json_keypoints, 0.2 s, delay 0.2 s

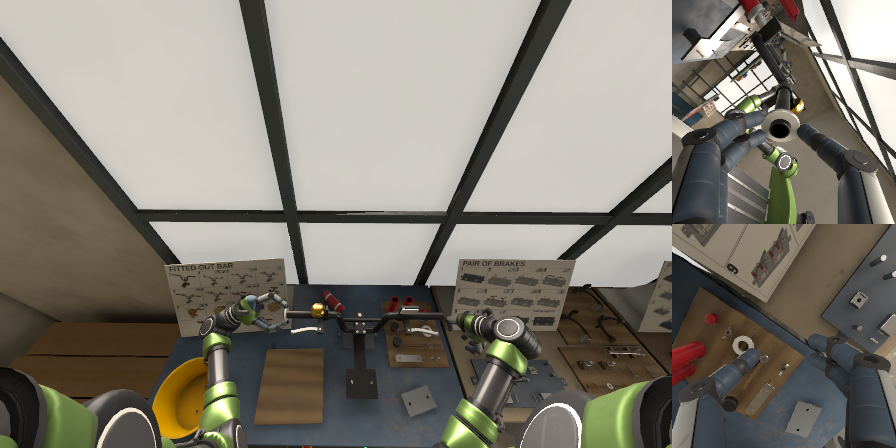R 400 -418 904, 11 -11 -99, -77 -64 -2, 53, tips 0 -35 145, 12 35 147, -12 35 146. L 424 166 1019, -12 -99 9, 76 -3 64, 33, tips 0 23 145, 12 -29 145, -12 -26 146. Base. Camera 115 0 1703, 72 1 -69, 1 -100 0
{"right": {"points": [386.3, -405.3, 1022.2, 427.7, -394.6, 904.4, 371.9, -441.4, 903.0], "thumb": [0.0, -35.4, 145.4], "index": [11.5, 34.5, 146.5], "middle": [-11.5, 34.5, 146.4]}, "left": {"points": [438.2, 284.8, 1008.4, 444.3, 165.1, 1035.8, 403.8, 167.0, 1001.7], "thumb": [0.0, 22.7, 144.8], "index": [11.5, -29.0, 145.4], "middle": [-11.5, -25.7, 146.5]}, "base": [0.0, 0.0, 0.000]}

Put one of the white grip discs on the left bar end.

{"right": {"points": [386.2, -405.0, 1022.4, 427.7, -394.3, 904.5, 371.8, -441.2, 903.2], "thumb": [0.0, -35.6, 145.4], "index": [11.5, 34.6, 146.5], "middle": [-11.5, 34.7, 146.3]}, "left": {"points": [438.3, 269.8, 1009.2, 438.7, 150.5, 1031.8, 409.7, 151.8, 1007.3], "thumb": [0.0, 12.1, 141.4], "index": [11.5, -22.2, 144.5], "middle": [-11.5, -14.5, 143.5]}, "base": [-0.1, -0.1, 0.000]}
